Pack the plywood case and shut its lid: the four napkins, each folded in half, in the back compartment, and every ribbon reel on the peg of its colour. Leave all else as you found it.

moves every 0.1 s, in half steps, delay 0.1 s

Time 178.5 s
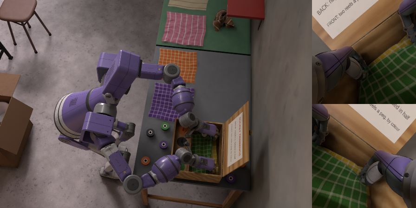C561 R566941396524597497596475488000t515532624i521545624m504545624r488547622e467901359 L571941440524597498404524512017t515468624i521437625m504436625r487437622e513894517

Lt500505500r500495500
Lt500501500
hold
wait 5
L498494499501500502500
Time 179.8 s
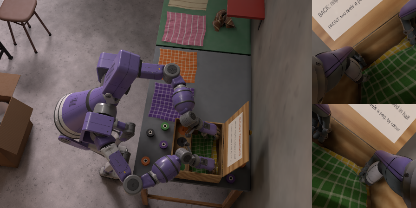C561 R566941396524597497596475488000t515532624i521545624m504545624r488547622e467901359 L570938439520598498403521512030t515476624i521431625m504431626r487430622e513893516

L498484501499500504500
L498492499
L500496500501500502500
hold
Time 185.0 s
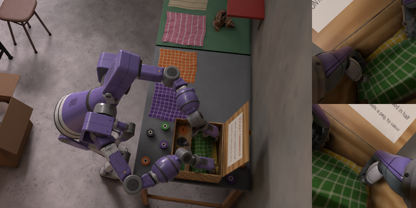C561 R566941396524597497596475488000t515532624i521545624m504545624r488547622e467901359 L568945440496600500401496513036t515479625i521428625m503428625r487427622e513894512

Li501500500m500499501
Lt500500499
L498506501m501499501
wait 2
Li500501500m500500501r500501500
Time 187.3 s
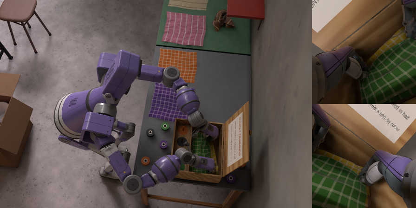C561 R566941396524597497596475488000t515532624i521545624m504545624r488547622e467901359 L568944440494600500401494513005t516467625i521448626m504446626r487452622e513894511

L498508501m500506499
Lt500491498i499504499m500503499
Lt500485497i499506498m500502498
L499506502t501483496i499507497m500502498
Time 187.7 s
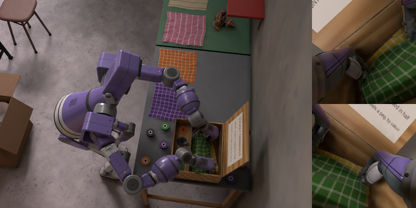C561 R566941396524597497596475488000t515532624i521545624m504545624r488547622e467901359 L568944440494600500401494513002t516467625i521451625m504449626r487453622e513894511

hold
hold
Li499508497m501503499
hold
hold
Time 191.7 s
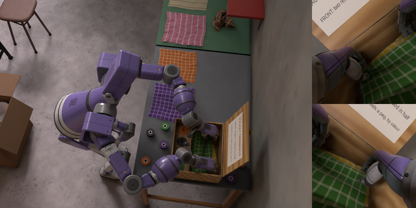C561 R566941396524597497596475488024t515527624i521566626m504566625r487566622e467901359 L569942440513599498402513512023t515472624i521434625m504433625r488434622e513895516

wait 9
R500496500501500502500 L500494500501500498500
R500492500 L500488500
R500484500501500502500 L500482500
R500480500501500504500 L500476500
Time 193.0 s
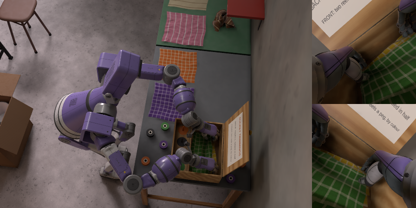C561 R566940396524597497596476488024t515528624i521566626m504567625r487567622e467901359 L570941440514599499402514512024t515473624i521434625m504433626r488433622e513894516

R498474501 L500468500499500498500
R498468501501500504500 L499462498e501476502
R494464500502500506500 L496462499e502474499
R492464500500500508500 L494462500e501476502
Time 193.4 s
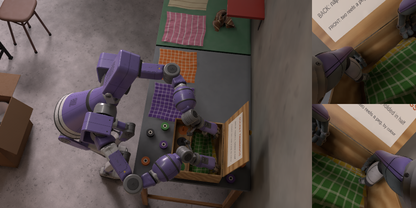C561 R565935396521598498597478488024t515528624i521566626m504567625r487567622e468898359 L570935440515599499402515512024t515473624i521434625m504433626r488433622e514891516

R488466501500500508500 L492464502501500502500
R488464503500500508500 L490462503501500504500
R486464502503500510500 L488464501502500506500
R488464501503500510500 L487466499
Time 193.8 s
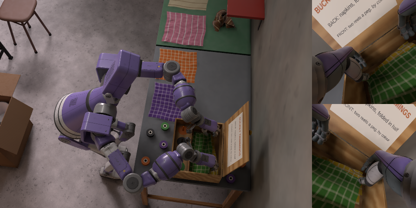C561 R563927396516599498598484488024t515528624i521566626m504567625r487567622e468895359 L568927440514599499402514512024t515473624i521434625m504433626r488433622e514886516

R490472501500500508500 L492472500501500504500
R492480500 L494480500
R496490501 L496490501
R498496501
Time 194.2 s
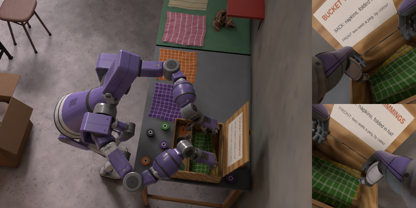C561 R560921397510599499599490488024t515528624i521566626m504567625r487567622e469892360 L566921440511599499401511512024t515473624i521434625m504433626r488433622e514883516

hold
R500500500
R500498500t500497500i500502500m500502500r500502500 L500496500t500502500i500498500m500498500r500497500
R495484504501500502500t500492500i500508500m500508500r500508500 L495484504499500502500t500508500i500492500m500492500r500492500
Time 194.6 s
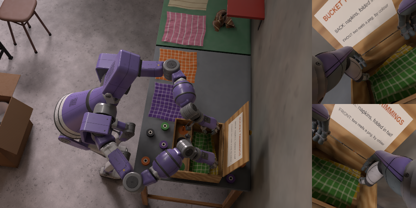C561 R560921397510599499599490488024t515528624i521566626m504567625r487567622e469892360 L565921440511599500401511512024t515473624i521434625m504433626r488433622e514883516

R488466510t500487500i500513500m500513500r500511500 L488466510t500514500i500487500m500487500r500487500
R480446518501500504500t500483500i500517500m500516500r500516500e505472503 L480444518499500504500t500517500i500483500m500484500r500485500e497468519
R475434528502500506500t500485500i500514500m500514500r500514500e508464506 L475432528t500515500i500485500m500486500r500487500e498458521
R471440544500500506500m500509500r500510500 L471438546500500506500r500490500e495464541
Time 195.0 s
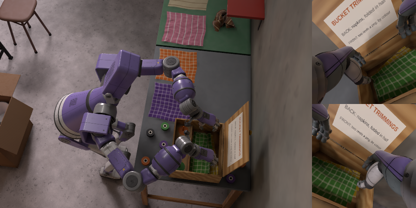C561 R557912399508600499599492488053t515513624i521582626m504581625r487581622e470889360 L562912443509600499401509512053t515487625i521419626m504419626r488419622e513880518

R469454561500500506500r500505500 L471456560500500506500
R471474575500500506500 L473476574502500506500
R475488580502500506500 L475488580502500506500
R476496584502498506500 L474494584502500508500
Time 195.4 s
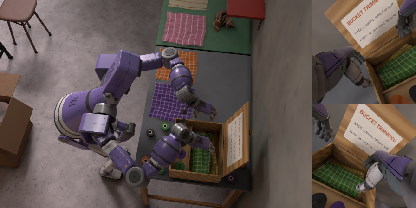C561 R551904413504600499599496488066t515506624i521587626m504587625r487588622e474883363 L556904456505600499401505512067t515494625i521412626m504413626r488412622e512875529

R475496582 L474498584
R473498582499500504500e533484536 L473500582502500506500e478500577
R472500583502500506500 L473502582500500506500
R472506583501500504500 L473506582
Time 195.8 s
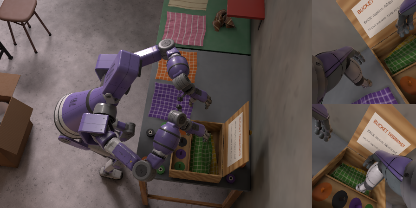C561 R545903430501600500599499488066t515506624i521587626m504587625r487588622e481881371 L550904473501600500401501512067t515494625i521412626m504413626r488412622e508876546

R471512581 L472512583
R470516579 L469516580
R469518580 L469518580
R470518579e532496553 L470520577
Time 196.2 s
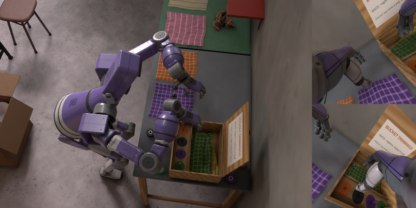C561 R539906447500600500599500488066t515506624i521587626m504587625r487588622e488880380 L544906491501600499401501512067t515494625i521412626m504413626r488411622e500879562

R470518579e530492556 L470520577
R470518579e524476556 L470518577e436508566
R468520578e521470560 L470518579
R473514566e515468554 L473516568
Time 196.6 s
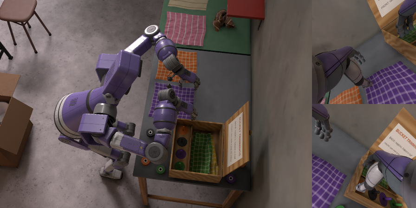C561 R532910464500600500599500488066t515506624i521587626m504587625r487588622e495878392 L537910507501600499401501512067t515494625i521412626m504413626r488411622e488883577

R478516554e512476542 L478516554
R483510542e508480535 L483512542
R489506528 L488506530
R494502516
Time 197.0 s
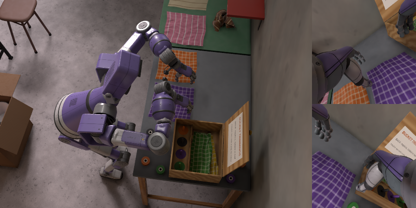C561 R527912475500600500599500488066t515506624i521587626m504587625r487588622e497872401 L533913518500600499401500512067t515494625i521412626m504413626r488411622e475884586

L499502504
hold
L500500500
hold
B500502500
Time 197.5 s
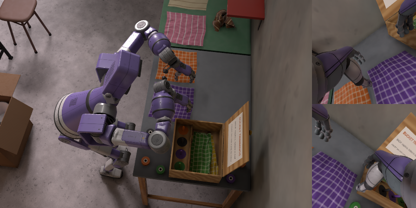C561 R527913476500600500599500488066t515506624i521587626m504587625r487588622e498872403 L532913519500600499401500512067t515494625i521412626m504413626r488411622e473884588

B499506500
B498511500
B498515500
B497519500
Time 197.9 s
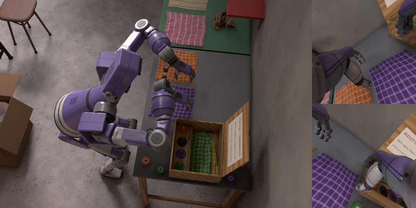C561 R527913479500600500599500488066t515506624i521587626m504587625r487588622e498872405 L532913522500600499401500512067t515494625i521412626m504413626r488411622e473884590

B497523500
B496526500
B496530500
B495532500
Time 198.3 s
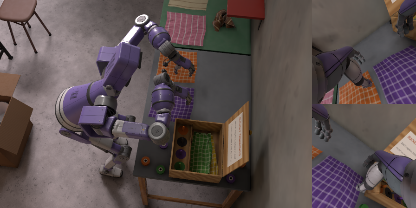C561 R527913489500600500599500488066t515506624i521587626m504587625r487588622e497872415 L532913532500600499401500512067t515494625i521412626m504413626r488411622e473884599

B495534500
B494536500
B494538500
B494539500
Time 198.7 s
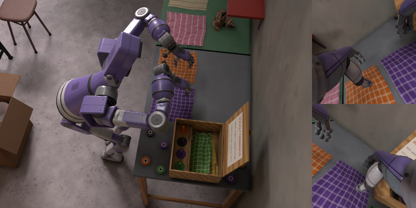C561 R526913504500600500599500488066t515506624i521587626m504587625r487588622e497872429 L531913547500600499401500512067t515494625i521412626m504413626r488411622e472884614

B495539500
B495539500
R500500500 B495538500
B494538500
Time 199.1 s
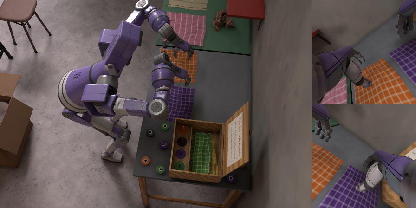C561 R526913521500600500599500488066t515506624i521587626m504587625r487588622e497872446 L531913564500600499401500512067t515494625i521412626m504413626r488411622e472884630

B494535500
B495533500
B496531500
B496528500
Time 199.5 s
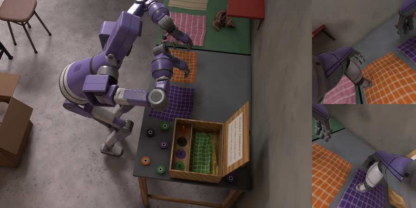C561 R525913535500600500599500488066t515506624i521587626m504587625r487588622e496872461 L531913579500600499401500512067t515494625i521412626m504413626r488411622e471884646

B496524500
B497521500
B498517500
B498513500
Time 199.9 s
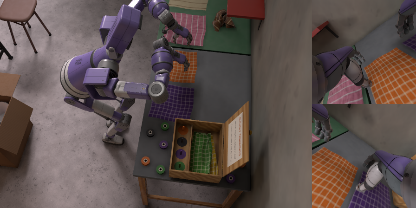C561 R525913546500600500599500488066t515506624i521587626m504587625r487588622e496872472 L530913589500600499401500512067t515494625i521412626m504413626r488411622e471884656

B498508500
hold
hold
hold
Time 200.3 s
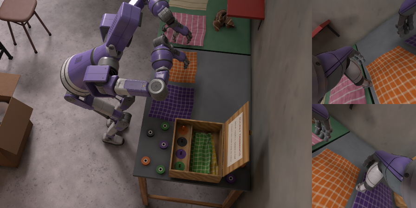C561 R525913549500600500599500488066t515506624i521587626m504587625r487588622e496872476 L530913592500600499401500512067t515494625i521412626m504413626r488411622e471884660

hold
hold
hold
hold
R498514501 L496512501
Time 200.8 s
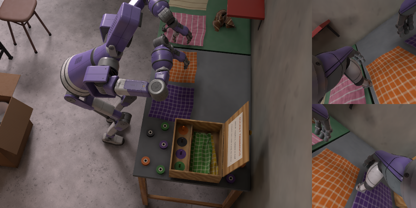C561 R525913548500600500599500488066t515506624i521587626m504587625r487588622e496872476 L530913592500600499401500512067t515494625i521412626m504413626r488411622e471884660

R496528501 L492528502
R495546504 L490546503
R493558504 L489558505
R493564504 L485562506
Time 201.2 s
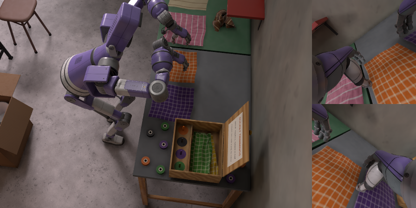C561 R524920549500600500599500488066t515506624i521587626m504587625r487588622e496875476 L529920593500600499401500512067t515494625i521412626m504413626r488411622e469886661

R493564504e504530507 L485562504
R493564504e504528505 L488562503502500499500
R495564504 L490564503
R496558501 L494560502
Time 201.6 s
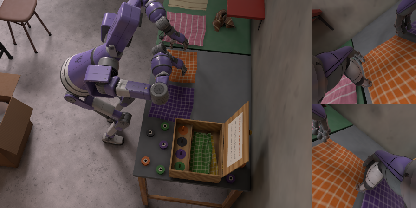C561 R523934550500600500599500488066t515506624i521587626m504587625r487588622e497882476 L526933594500600500401500512067t515494625i521412626m504413626r488411622e465889663

R498550501 L496550501
R498544501 L498542501
R500534500 L498534501
R500526500 L500526500
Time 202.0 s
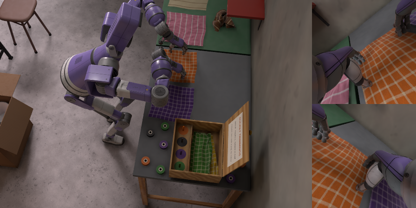C561 R522944550500600500599500488066t515506624i521587626m504587625r487588622e498889477 L525944594500600500401500512067t515494625i521412626m504413626r488411622e464892663

R500518500 L500518500
L500510500
hold
hold
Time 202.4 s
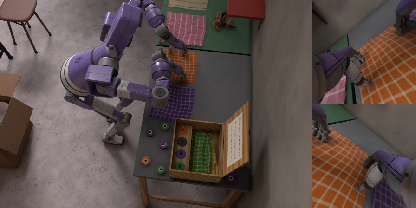C561 R522947550500600500599500488066t515506624i521587626m504587625r487588622e498891477 L525947594500600500401500512067t515494625i521412626m504413626r488411622e464893663

hold
R500502500 L500500500
R500506500 L500504500
R500508500 L500508500
R500508500 L500510500
R500510500 L498512501m500499500
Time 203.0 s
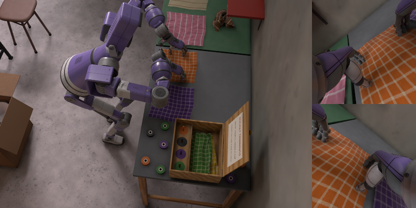C561 R522948550500600500599500488066t515506624i521587626m504587625r487588622e498892477 L525947594501600500401501512066t515494625i521412626m504413625r488411622e464893663

R500510500 L498510501
hold
Rm501501500 Lm500499500
L500508500
Ri500501500m501501501 Lt501501500
R500508500i500501499
Rm500502501 Lm500498501
hold
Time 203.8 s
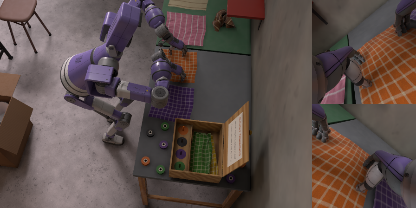C561 R522948550501600500599500488067t515506624i521587626m504587625r487588622e498892477 L525948594501600500401501512067t514494624i521412626m504413625r488411622e464894663

Li499500500
Rt500500501i500500501
Rt500507501i500493501m500495501r500495500 Lt501495500i500505500m500505501r500505500
Rt500512500i500488500m500489500r500489500 Lt501489500i500511500m500511500r500510500
Rt500504500i500498500m500499500r500494500 Li500511500r500511500
Rt501508500i500499500m500498500 L498510501t500495500i500500499m500503500r500504500
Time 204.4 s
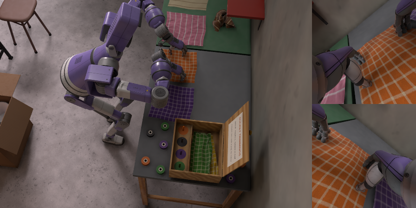C561 R522948550500600500599500488062t515507625i521582626m504587625r487584622e498892477 L525948594501600500401501512062t515492624i521417626m504414625r488416622e464894663

Rt501513499i500498500m500495500r500499500 Lt501489500i500501500m500504500r500503500
Lt501485499i500503500m500504500
Lt501486499i500505500
Rt501511499i500495499m501492499r500496500 L501508502m500506499r500502499
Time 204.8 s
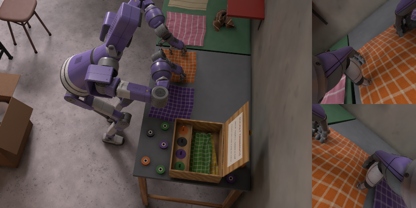C561 R522948550500600500599500488054t515514624i521579625m504586625r487580622e498892477 L525948594501600500401501512054t515489625i521421625m504417625r488422622e464894663

Rt501510499i500495499m501491499r500495500 Lt501489498i500504499m500508499r500504499
Lt501491498i500505499m500508499r500505500
Rt501510499i500497500m500494500r500496500 L501508502t500491499m500506500
Rt501510499i500497500m500495500r500497500 L500508500t500496500m500504500r500504500
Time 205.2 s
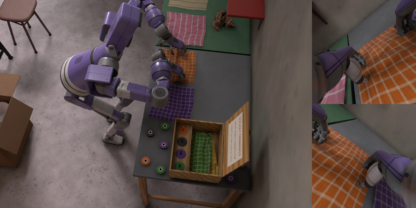C561 R522948550500600500599500488043t515518624i521573624m504579625r487575622e498892477 L525948594501600500401501512037t516476623i521425625m504424625r488426621e464894663

Rr500497500 L498508501t500501501i500503500r500503500
Rt500507499r500497500 Lt500503501r500503500
Rt500504499r500497500 Lt500504501r500502500
Rt500502500i500501500 Lr500502500
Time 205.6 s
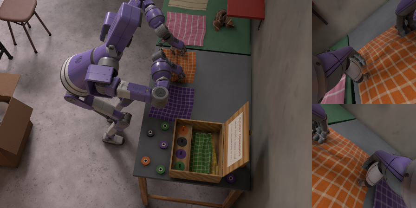C561 R522948550500600500599500488037t515522624i521571625m504577625r487570622e498892477 L526948594501600500401501512031t516472623i521426625m504426625r488431622e464894663

Rt500501500 Lt499505501i500501500
Rt500505500i500499500m500496500 Lt500501500i500503500m500503500
R502508499t501509499i500496500m500495500 L498510501t500496500i500506500m500505500
R504508499 L502510501t500495499
R506510498t501511498i500496499m500495499r500498500 L504510501t500494499i500507499r500501500
R506508498t500509498i500497499m500495499r500497500 L506510500t500494499i500507499m500504500r500502500
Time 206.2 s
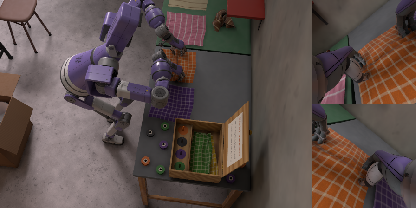C561 R523948550500600500599500488031t515525624i521568625m504574625r487569622e498892477 L526948594501600500401501512026t516470623i521429625m504430625r488432622e464894663

R508508498498502501500i500497500m500495500 L506510500501500504500t500496499i500507499r500503500
R510508497 L506510500t500497500m500503500r500503500
R510508497t501508499m500498500r500499500 L506510500499500504500t500497500i500505500r500503500
R510508497t501506499i500499500m500498500r500498500 L506510500t500497500i500504500m500501500
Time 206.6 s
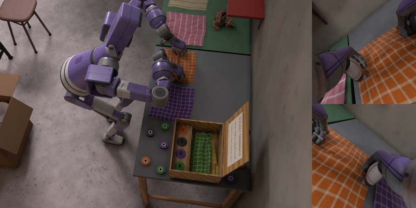C561 R524948550500600500599500488020t515531622i521563624m504568624r487566622e498892477 L528948593501600500401501512016t516466622i521434624m504435624r488435622e466894663

R508508498t500505499i500499500m500499500r500497500 L506510500501500504500t500497499i500504500m500501500r500503500
R510508497m500498500 L508510500t500497499i500503500m500502500r500503500
R512508497r500498500 L508510500t500497499i500503500
R511508495t501507499 L506510500m500501501r500502500
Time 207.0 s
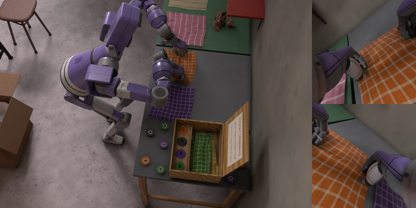C561 R525948550500600500599500488018t515530623i521562624m504565624r487564622e498892477 L529948593500600500401500512008t516462622i521440623m504438623r488438622e467894662

Rr500499500 L506510500t500498500m500500501
R507510496i500499500 Lt500498500i500500501m500500501r500502500
R506510498m500499500r500499500 Lt500498500
Rt500508498r500499500 Li500500501m500500501r500502500
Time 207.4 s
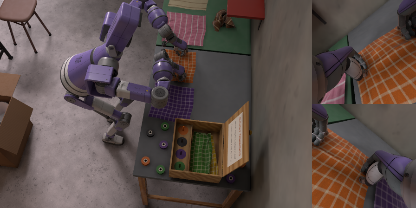C561 R526948549500600500599500488018t515530623i521561624m505565624r487563622e498892477 L530948593500600500401500512004t516461622i521443623m504441623r488440622e468895662

R502502499500500500500i500499500m500498500r500498500 L502502499500500500500t500498500r500502500
Rt501509498 Lt500498500m500500501
Ri500499500 Lt500498500i499500500m500501501r500502500
Ri500499500m500499500r500499500 L500502500t500498499i499500500r500502500
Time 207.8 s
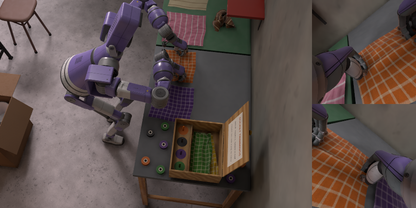C561 R526948549499600500599501488009t516538621i521560623m505563624r487561622e498892477 L531948593500600500401500512000t516458621i521444623m504442624r488443622e468895662

Rt500502500i500498500r500499500 Lt500498499i500501500m500501500
Lt500498500
R500498500m500499500r500499500 L500500500r500501500
R500494500t500502500i500498500m500498501r500498500 L500496500
R500488500i500498500 L500488500t500498499i500502499m500501500r500501500
R500482500t500502500m500498500r500498500 L500482500t500498499r500501500
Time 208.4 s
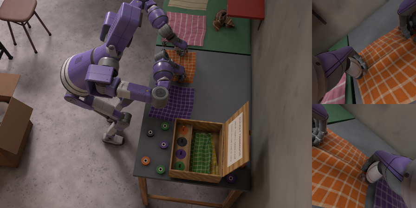C561 R526948549500600500599500488005t516540621i521558624m505561624r487559622e498892477 L531948593500600500401500512000t516457622i521444624m504443624r488445622e468894662

R500476500t500502500i500498500m500498500r500498500 L500476500m500501500
R500476500t500502500i500498500r500498500 L500478500t499504503i500499502m500502501r500505500
Rt500502500i500497500m500498500r500498500
Rt500503499r500498500 L500498500t499503503i500500502m500502502r500505500
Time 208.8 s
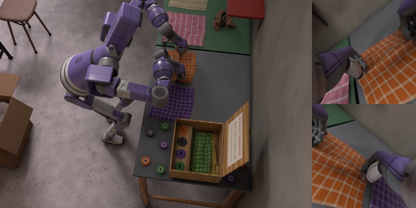C561 R526943549500600500599500488001t516542622i521556624m505559624r487557622e498890477 L531943593500600500401500512000t516457622i521444624m504444624r488446622e467893662

Ri500497499m500498499r500498500 Lt500498501i500504501m500504501r500504500
R500500500t500504499i500496499m500498500 Lt500496500i500505500m500504500r500503500
Lt500498499i500503499m500501499r500498500
Rr500499500 Lt501494498i500504498m500502499
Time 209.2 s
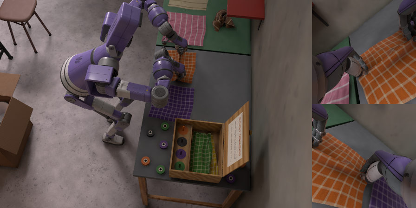C561 R526943549500600500599500488000t516542622i521556624m505557624r487555622e498890477 L531943593500600500401500512000t515458625i521446626m504448626r488452622e467893662

Rt500505499m500498500r500498500 Lt501489497i500506498m500503499
Lt500495499i500503499m500502500
Ri499495498m500498499 Lt500498499i500501499m500499500r500498500
Rt500506498m500498499r500499500 L500496500t500509501i500492501m500491501r499491501
